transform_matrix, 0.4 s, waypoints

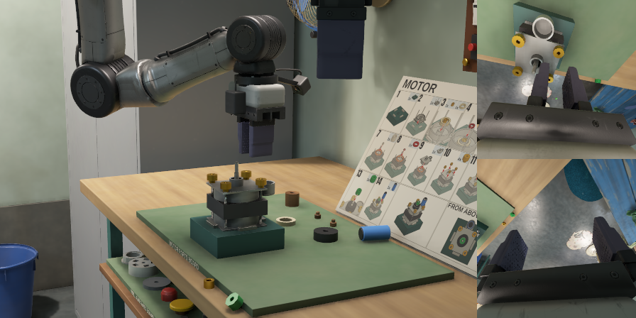R 419 -300 361, 0 0 -100, 0 -100 0, 94. L 304 178 181, 0 0 -100, 57 -82 0, 23. Base. Camera 400 -1014 418, -10 97 -21, 99 10 0
right matrix: 1.000 -0.001 0.001 0.419 -0.001 -1.000 0.000 -0.300 0.001 0.000 -1.000 0.361; gripper: 0.094
left matrix: 0.819 0.574 -0.002 0.304 0.574 -0.819 -0.003 0.178 -0.003 0.001 -1.000 0.181; gripper: 0.023
base: 0.000 0.000 0.000

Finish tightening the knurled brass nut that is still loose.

left matrix: 0.199 0.980 -0.002 0.310 0.980 -0.199 0.001 0.181 0.000 -0.002 -1.000 0.173
